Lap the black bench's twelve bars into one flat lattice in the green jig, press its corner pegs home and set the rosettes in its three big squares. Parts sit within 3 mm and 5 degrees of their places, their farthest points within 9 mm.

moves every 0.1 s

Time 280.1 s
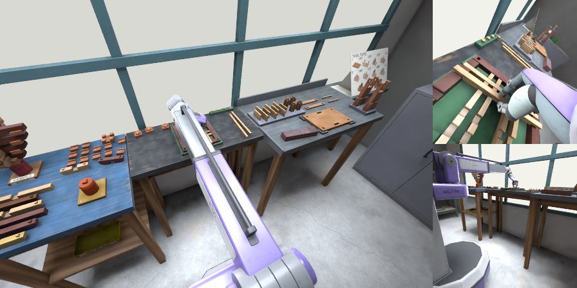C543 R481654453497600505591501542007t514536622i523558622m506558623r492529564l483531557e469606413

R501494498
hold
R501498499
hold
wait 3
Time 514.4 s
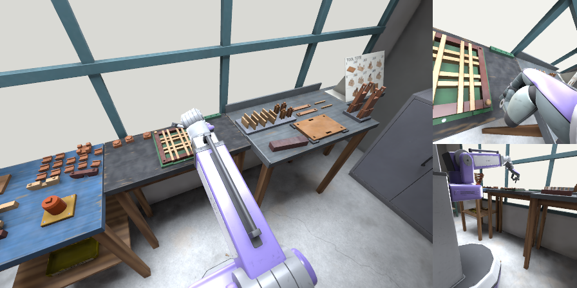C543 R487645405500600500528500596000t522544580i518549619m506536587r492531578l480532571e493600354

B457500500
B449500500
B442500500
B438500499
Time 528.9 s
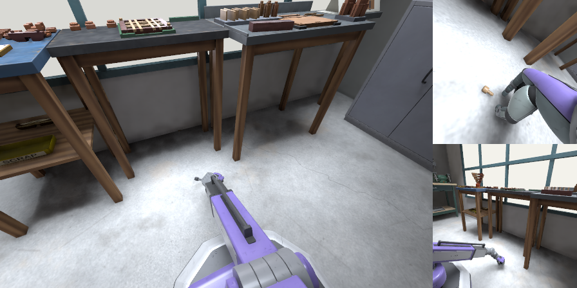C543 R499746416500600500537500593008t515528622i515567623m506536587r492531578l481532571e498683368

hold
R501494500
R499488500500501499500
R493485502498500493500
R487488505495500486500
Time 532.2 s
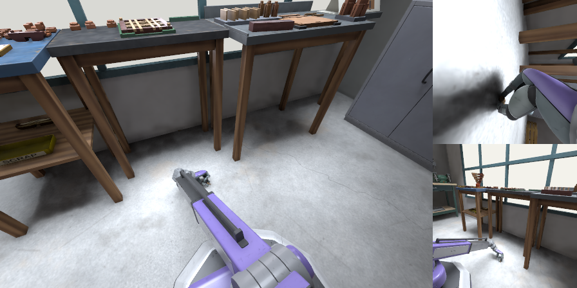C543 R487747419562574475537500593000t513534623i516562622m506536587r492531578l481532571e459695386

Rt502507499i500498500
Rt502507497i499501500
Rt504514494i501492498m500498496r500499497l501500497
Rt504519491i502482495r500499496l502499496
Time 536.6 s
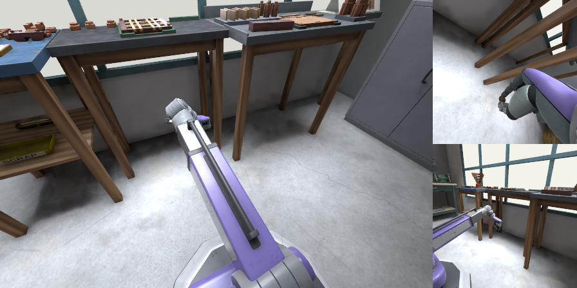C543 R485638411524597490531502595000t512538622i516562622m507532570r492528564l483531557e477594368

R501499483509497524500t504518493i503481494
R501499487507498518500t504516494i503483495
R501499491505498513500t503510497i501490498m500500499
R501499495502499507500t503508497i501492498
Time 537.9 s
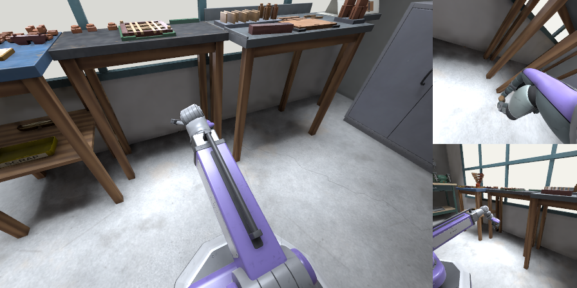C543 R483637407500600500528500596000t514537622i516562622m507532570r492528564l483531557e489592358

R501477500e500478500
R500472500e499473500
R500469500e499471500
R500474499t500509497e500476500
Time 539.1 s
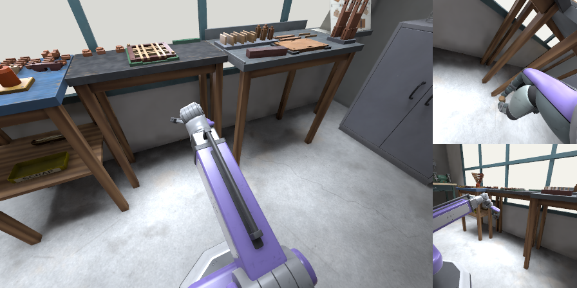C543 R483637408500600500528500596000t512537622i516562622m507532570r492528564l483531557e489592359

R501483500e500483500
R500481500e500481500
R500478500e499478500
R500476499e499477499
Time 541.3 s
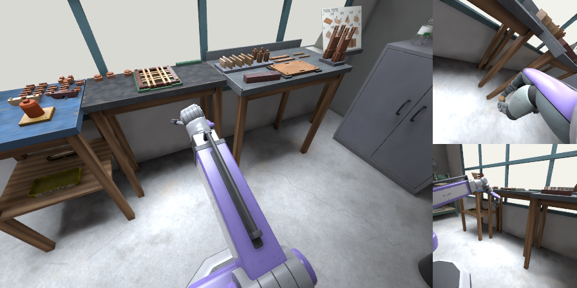C543 R483638407500600500526500596000t513537622i516562622m507532570r492528564l483531557e490594357

R500490500e499491500
R500485500e499486500
R501481500e500482500
R501478500e500479500
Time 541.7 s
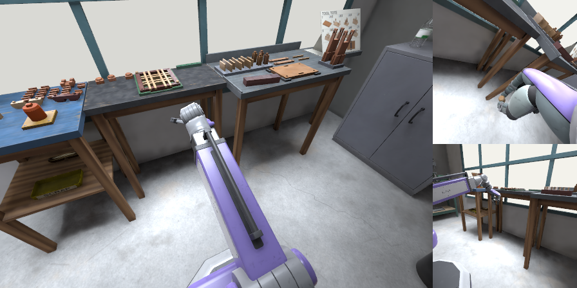C544 R481639405500600500527500596000t513537622i516562622m507532570r492528564l483531557e487595355

R501479500e499479499
R500478499e499479500
R500477499e500477499
R501477500e499477499
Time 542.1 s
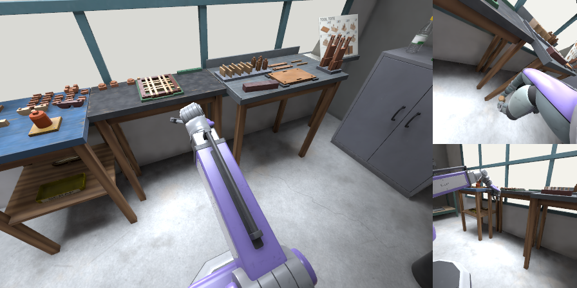C543 R484633413500600500529500596000t513537622i516562622m507532570r492528564l483531557e489591364

R501477500e499478500
R501477500t501509497e500478500
R501480500e499481500
R501480500e500480500
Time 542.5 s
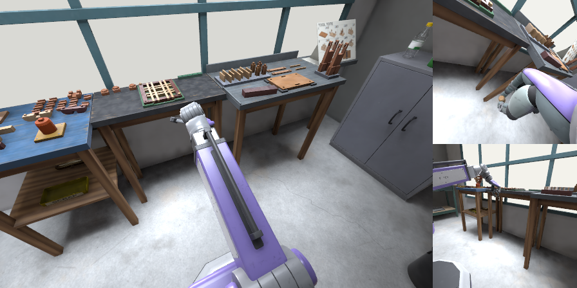C543 R487636410500600500528500596000t513537622i516562622m507532570r492528564l483531557e493594361

R500478500e499478500
R500475500e499476500
R501478500e500479500
R501482499e501482499
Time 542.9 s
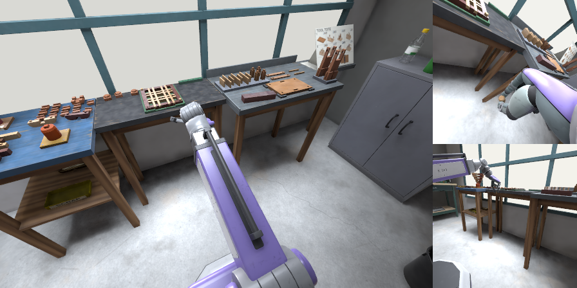C543 R484637409500600500527500596000t513537622i516562622m507532570r492528564l483531557e490593359

R501481499e500481499
R500478500e499478500
R501476500e499477500
R501477500e500478500
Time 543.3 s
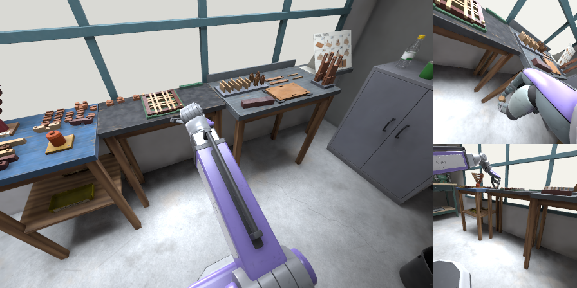C543 R483636405500600500527500596000t513537622i516562622m507532570r492528564l483531557e489594355

R501481500e499481499
R500480500e500480500
R500478500e500478500
R501477499e499478499
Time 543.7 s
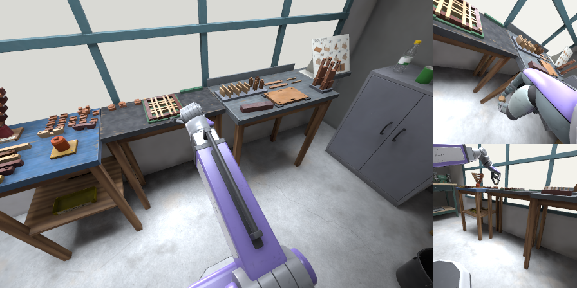C543 R483635407500600500528500596000t513537622i516562622m507532570r492528564l483531557e489593357

R501478499e499479499
R501479500e499479499
R501480500e500480500
R501483500e500483500
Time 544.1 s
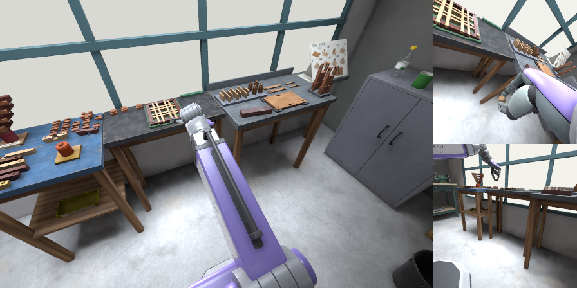C543 R486633411500600500527500596000t513537622i516562622m507532570r492528564l483531557e492589361

R501488499e500488499
R501494500
R501497500
hold
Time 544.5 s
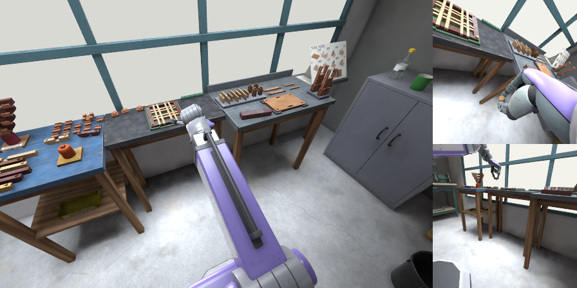C543 R488640410500600500528500596000t513537622i516562622m507532570r492528564l483531557e494596360

hold
hold
B501500500
B506500500
B515500500
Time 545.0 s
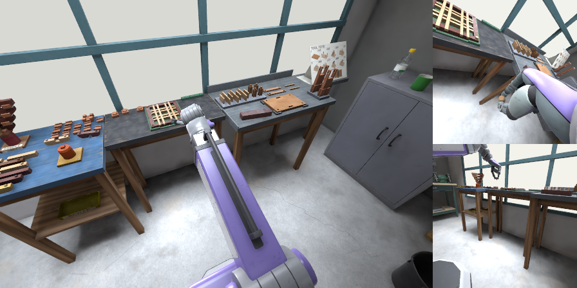C543 R487640411500600500528500596000t513537622i516562622m507532570r492528564l483531557e493596360

B526500500
B536499500
B544499499
B550499499
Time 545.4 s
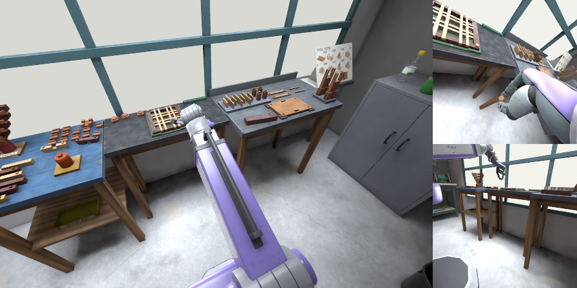C543 R483642409500600500527500596000t513537622i516562622m507532570r492528564l483531557e490599356

B556499500
B560499500
B563499499
B562499499
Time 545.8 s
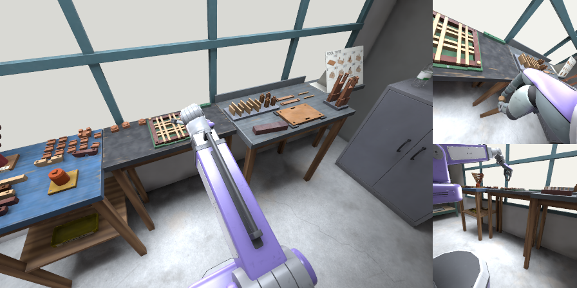C543 R489638412500600500528500596000t513537622i516562622m507532570r492528564l483531557e496595358

B561499500
B557499500
B553499499
B546499499
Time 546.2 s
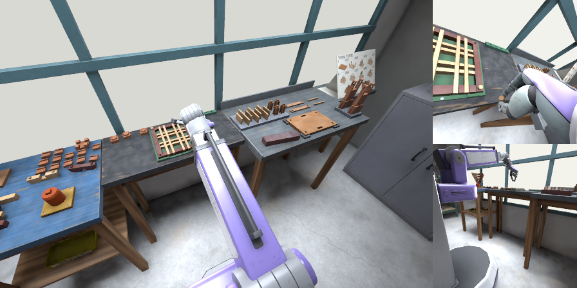C543 R484637413500600500528500596000t513537622i516562622m507532570r492528564l483531557e491594360

B538500500
B527500500
B517500500
B508499500
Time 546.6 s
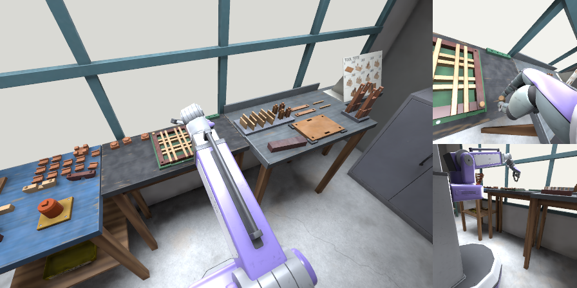C543 R485639408500600500527500596000t513537622i516562622m507532570r492528564l483531557e492595358

hold
hold
hold
hold
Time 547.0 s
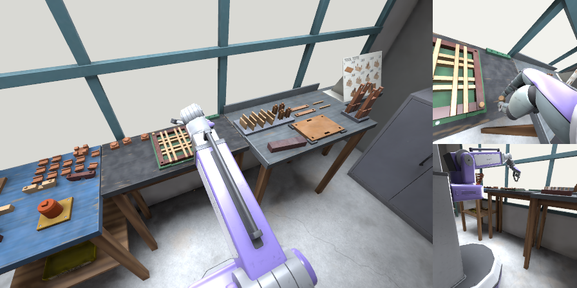C543 R485639409500600500527500596000t513537622i516562622m507532570r492528564l483531557e491595359

R497500509500501504500
R492502519500502509500
R485504534500504516500
R480505545500506522500t502510497i501490498
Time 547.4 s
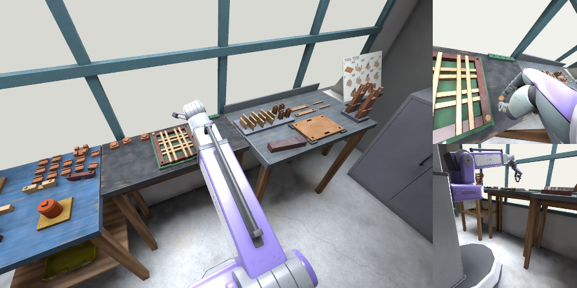C543 R481640416488599500530504595000t513537622i516562622m507532570r492528564l483531557e492596366

R477507554500507526500t503512496i502488497
R475507559500507528500t503514495i502486496
R473508561499507529500t503516494i503484495
R473509560498507529500t503518493i503482495
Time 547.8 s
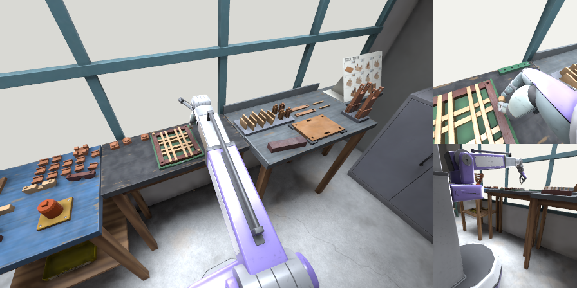C543 R468643442449586501535520592000t513537622i516561622m507532570r492528564l483531557e494600388

R475513557498507528500t503520492i503480494
R478516550498506525500
R486520533499504517500t504521491i503482494
R493521515500502509500
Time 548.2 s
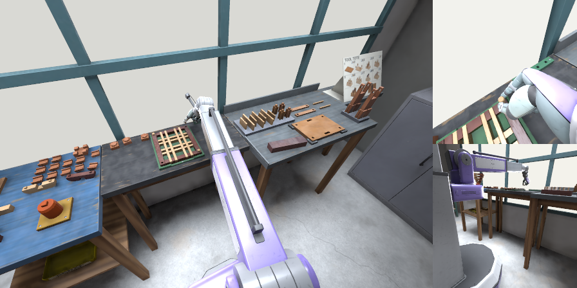C543 R459650459426568503533533588000t512536623i516559622m507532569r492528564l483531557e495610407

R498514504
Rt505519492i502486495
Rt505513495i500493498
Rt505511497i500495499
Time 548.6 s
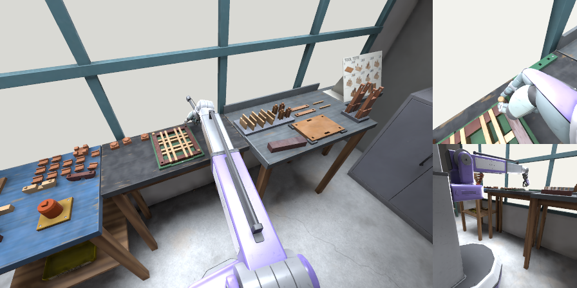C543 R459653460425566503533533588000t512536623i517560622m507532569r492528564l483531557e495614408

hold
Rt502509497i501492498
hold
R501499498
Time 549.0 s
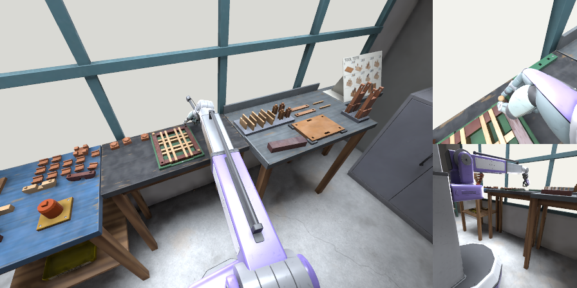C543 R459653460425567503533533588000t514537623i516562622m507532570r492528564l483531557e495614408

hold
hold
hold
R501500500
R502501500
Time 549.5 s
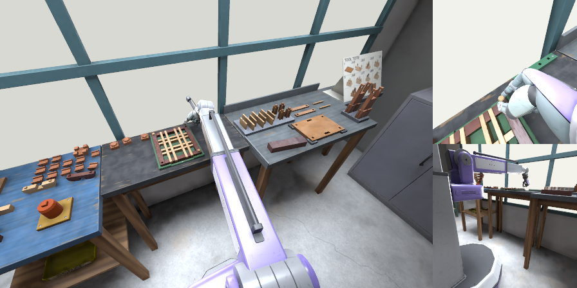C543 R459653460425567503533533588000t514537623i516562622m507532570r492528564l483531557e495614408

R502502500499500501500
R501502500498500501500
hold
hold
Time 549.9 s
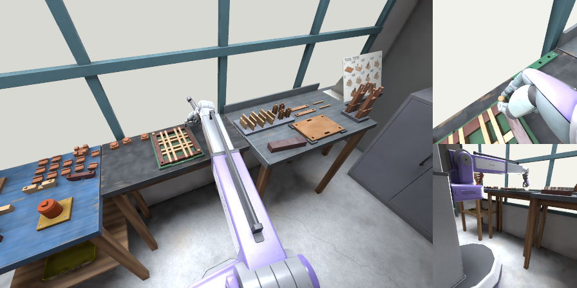C543 R459654460425566502533535588000t514537623i516562622m507532570r492528564l483531557e496615408

hold
R501500499
R501501499
R501501499
R501501499
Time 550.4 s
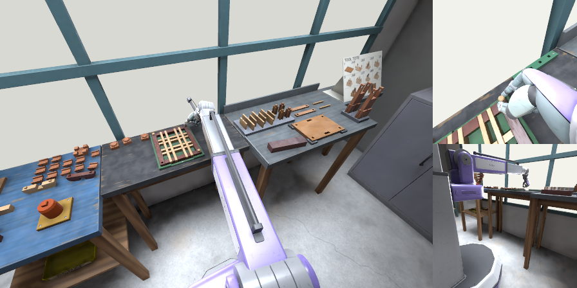C543 R459655460425566502533535588000t514537623i516562622m507532570r492528564l483531557e496615408

hold
hold
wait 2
R500500500t500509497i501491498
hold
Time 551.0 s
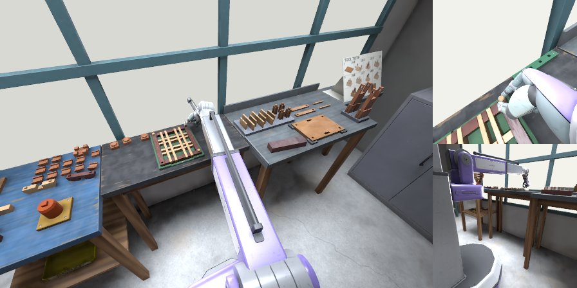C543 R459655460425566502533535588000t513537623i516562622m507532569r492528564l483531557e496616408

hold
R501499499
hold
hold
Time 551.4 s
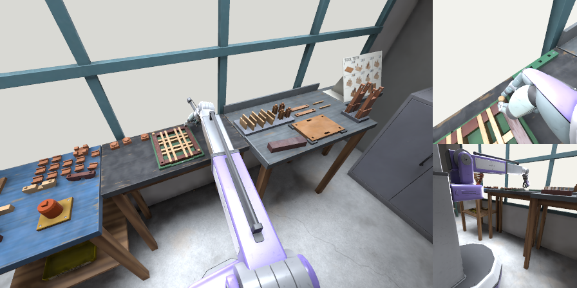C543 R459656460425566502533535588000t513537622i516562622m507532569r492528564l483531557e496616408

R501499499503500499500
R500499498506499498500
R500500497508500497500
R499500496509500497500
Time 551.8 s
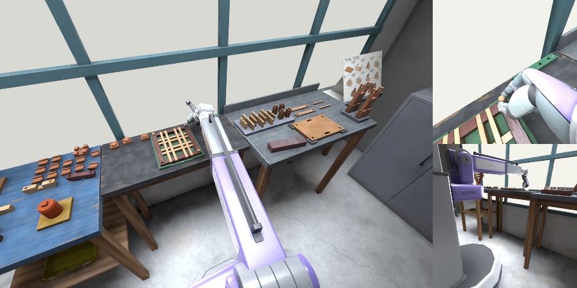C543 R459656460427568506533528590000t513537622i516562622m507532569r492528564l483531557e495617406

R500499497507500498500
hold
hold
hold
hold
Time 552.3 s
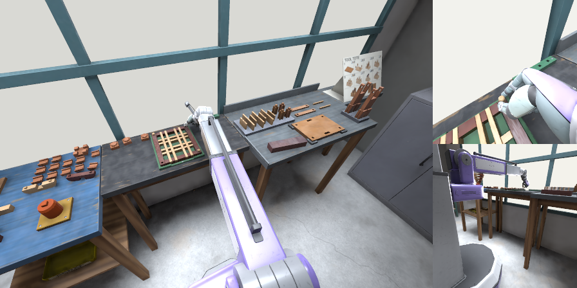C543 R459656459428568510534522592000t513537622i516562622m507532569r492528564l483531557e495618403

R500500498505500498500
R499500497509500496500
R499500496510500496500
R500500497508500497500t502511496i502489497
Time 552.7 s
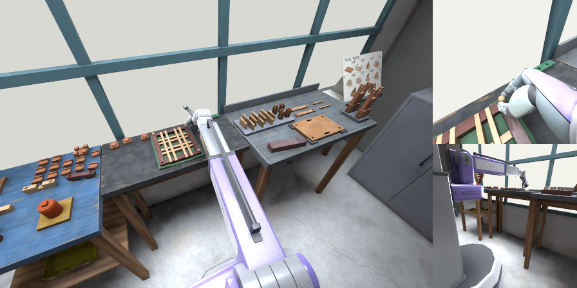C543 R459656459431570517534512593000t513537622i516562622m507532569r492528564l483531557e493620399

R500500498505500499500t502513495i502487496
Rt502515494i502485496
R500499499501500500500t502517493i502483495
Rt503519492i503481494
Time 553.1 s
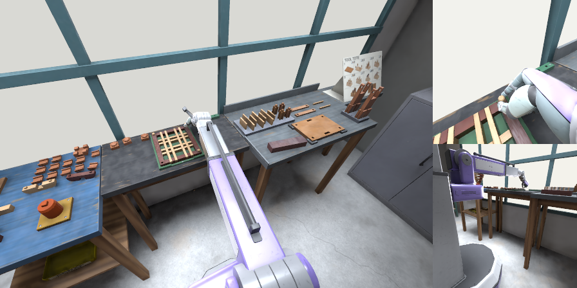C543 R459656459431570520535507594000t513537622i516561622m507532569r492528564l483531557e493622397

Rt503520492i503480494
R500500500t502511496i502489497r500500498
R500501500t502508497i501492498
Rt502511496i501492498
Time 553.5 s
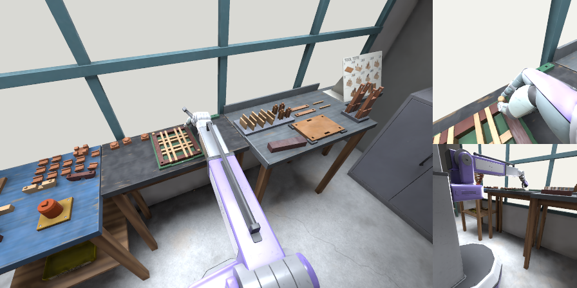C543 R458656459431570520535507594000t513536623i516560622m507532569r492528564l483531557e493622397

Rt502514495i501490497
Rt502516494i502488497
Rt502517493i502485495
Rt502519492i503482494
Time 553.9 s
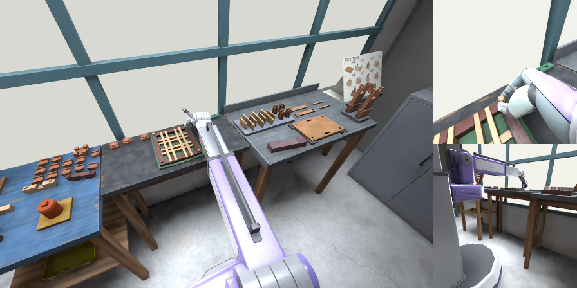C543 R458656459431570520535507594000t513537622i516561622m507532569r492528564l483531556e493622397

Rt503520492i504480494
R501501499
R501502499
R501502500t504521491i500482494
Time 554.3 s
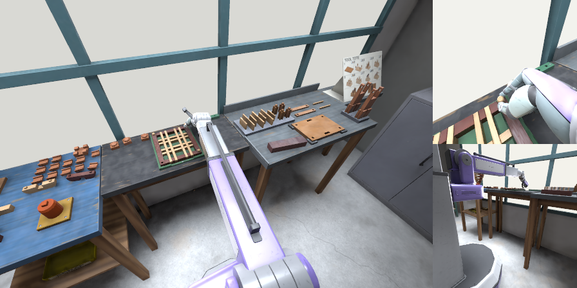C543 R458657458431570520535507594000t513536623i520559622m507532569r492528564l483531556e493622397

hold
hold
R500503500
R500504500t507522491i501484495
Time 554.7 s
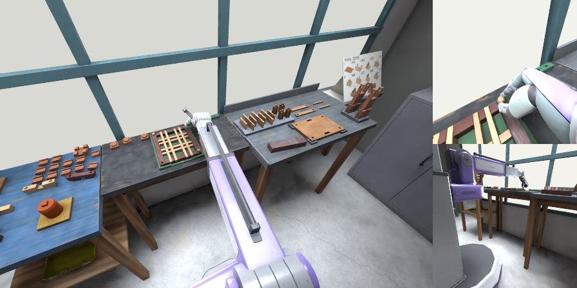C543 R459657459431570520535507594000t511536623i518558622m507532569r492528564l483531556e493622397

hold
hold
hold
R501502501
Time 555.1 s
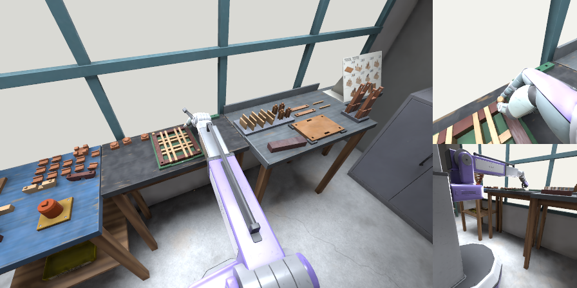C543 R459657459431570520535507594000t514535623i517558622m507532569r492528564l483531556e493623397

hold
R501502501
hold
hold
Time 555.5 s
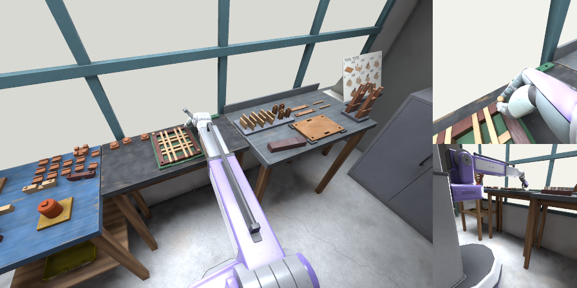C543 R459657459431570520534507594000t515535623i516558622m507532569r492528564l483531556e493623398

R500502500
Rt502524490i502485495
hold
hold
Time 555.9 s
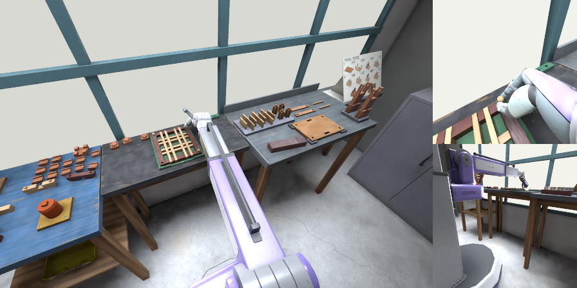C543 R459657459431570520535507594000t515535623i516559622m507532569r492528564l483531556e493623398

R500503500
R500504500
hold
R500504500
hold
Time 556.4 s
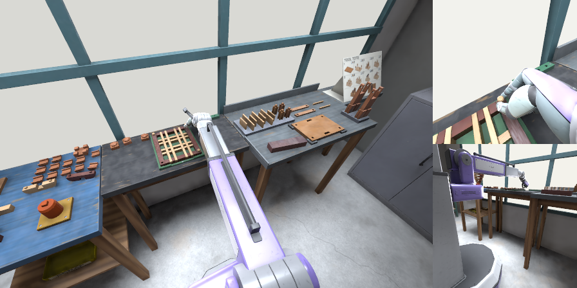C543 R459657459431570520535507594000t515535623i516559622m507532569r492528564l483531556e493623398

hold
R500500500
R500497500
hold
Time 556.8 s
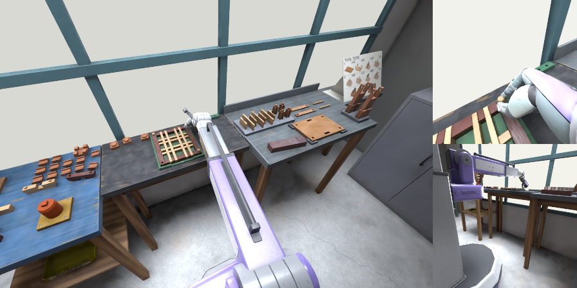C543 R459657459431570520535507594000t514535623i516559622m507532569r492528564l483531556e493623398

Rt501518493i501491497
Rt501512495i501496499
hold
Rt501512496i501491498
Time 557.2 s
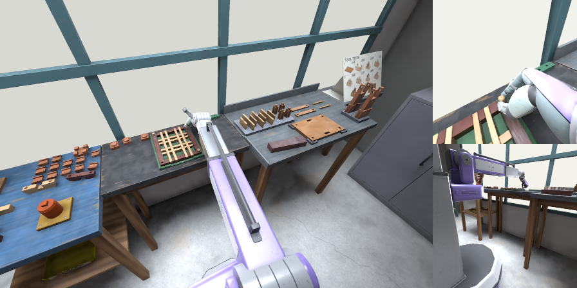C543 R459657459432570520535507594000t514537622i516562622m507532569r492528564l483531556e493623398

Rt501506498i501495499r500500499
Rt500500501i500499500r500500499l500500499
Rt500499500i500501500r499500500l499500500
Rt500499500r499500500l500500501
Ri500501500r500500501l500500501
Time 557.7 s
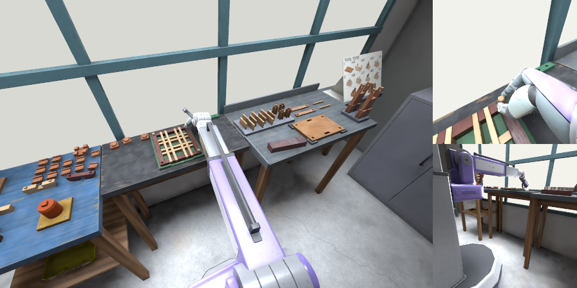C543 R459657459431570520535507594000t513535623i516563622m507532569r492528564l482531556e493623398

Rt500499500i500501500r501500500
Rt500495499i500505500m500500501l501500501
Rt501489499i499510501m500500503r500501505l500500506
Rm500502510r499501506l500500509
Rt501494500m500501507l500500505
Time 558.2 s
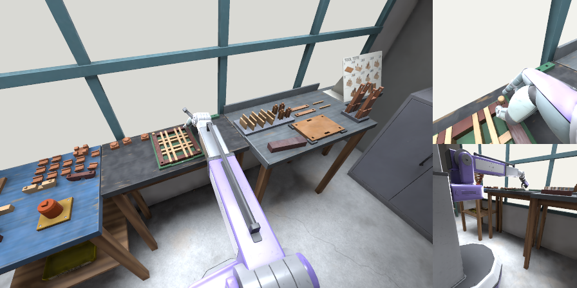C543 R459657459432570520535507594011t514526622i515571623m507532573r492529569l483531561e493623398

Rm499503511r499502506l500501507
Ri500499500r499502505l500501506
Rm499502507l500501506
Ri500498500m500501503r500501503
Ri500498500m500501503l500501502
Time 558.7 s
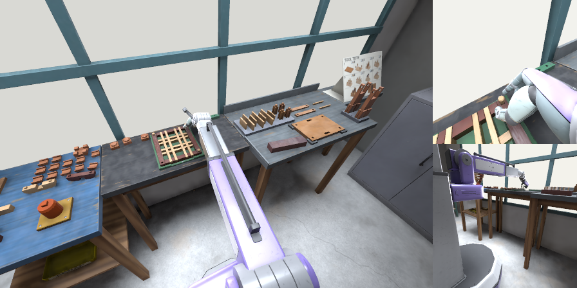C543 R459657459432570520535507594014t514524622i515571623m506536586r491532578l482532569e493623398

Rl500501502
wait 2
R501488499
R501478499500501498500
R499476499499503491500
